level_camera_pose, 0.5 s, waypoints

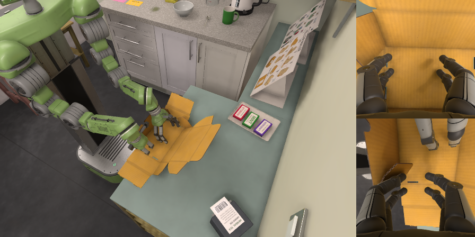R -207 929 511, 6 98 21, 86 6 -51, 38, tips 18 -27 146, 18 28 146, -18 28 147, -18 -28 146. L -81 950 603, 38 90 -23, -52 0 -85, 99, tips 18 58 147, 18 -58 147, -18 -58 147, -18 58 147. Base. Camera 976, -3 81 59, 100 4 0
R448732378506598521586506449038t500500500i500500500m500500500r500500500 L480738401538590477448500415099t500500500i500500500m500500500r500500500 B500500500

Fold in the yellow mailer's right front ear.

R447729380505598521586506449039t500499500 L480741401537590477448500415099m500503502r500502500 B501500500
